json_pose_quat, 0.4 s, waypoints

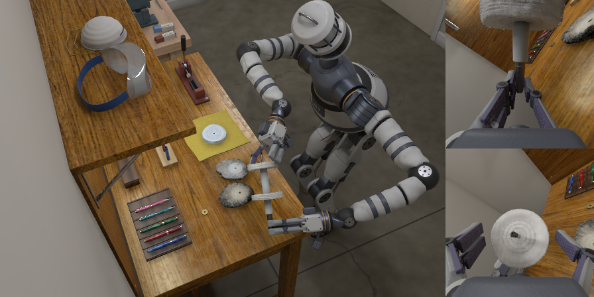R 469 267 996, 68 71 -19, 36 -55 -76, 120. L 505 424 878, 94 -33 -4, -23 -57 -79, 14. Camera 867 1054 2057, -22 -63 -74, -92 39 -6
{"right": {"position": [0.469, 0.267, 0.996], "rotation": [0.474, -0.771, 0.029, -0.424], "gripper": 0.120}, "left": {"position": [0.505, 0.424, 0.878], "rotation": [0.196, -0.587, 0.420, -0.663], "gripper": 0.014}}

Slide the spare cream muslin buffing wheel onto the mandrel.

{"right": {"position": [0.466, 0.259, 1.003]}, "left": {"rotation": [0.196, -0.588, 0.420, -0.663], "gripper": 0.000}}
